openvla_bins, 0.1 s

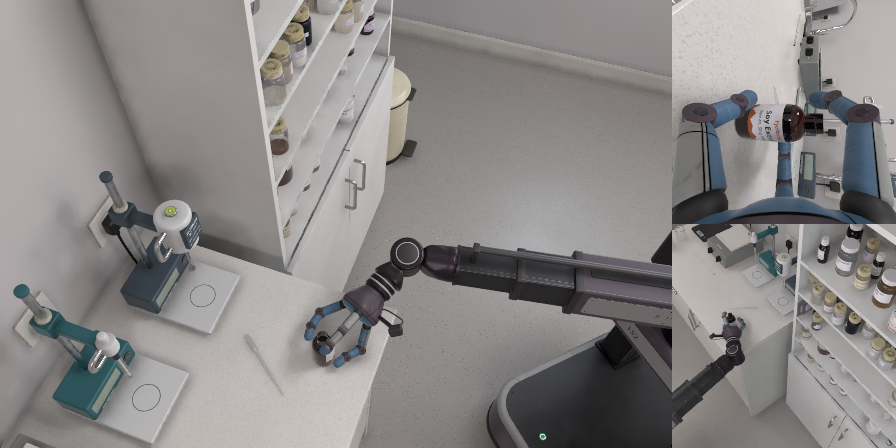R -20 246 1259, -67 72 -18, -61 -67 -41, 69, tips 0 -42 147, 34 21 146, -39 23 146. Camera 2139, -1 -57 -82

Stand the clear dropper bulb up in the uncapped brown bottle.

128 128 128 128 128 128 145 128 128 128 128 128 128 129 127 128
